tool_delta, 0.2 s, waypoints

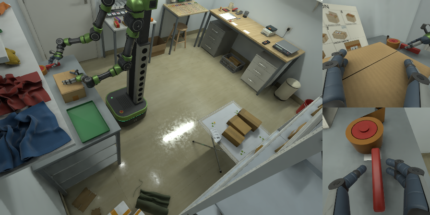R -896 1288 1442, -56 71 -44, -62 0 79, 44, tips 0 -31 145, 12 30 146, -12 30 146. L -645 1195 1195, -98 21 5, 6 7 100, 126, tips 0 75 145, 12 -74 147, -12 -74 146. Base. Camera 1333, 13 77 62, 99 -16 0

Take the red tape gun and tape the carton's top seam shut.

R491500511500500500501t500500500i500500500m500500500 L493501500501498501500t500499500i500500500m500497499 B500500500
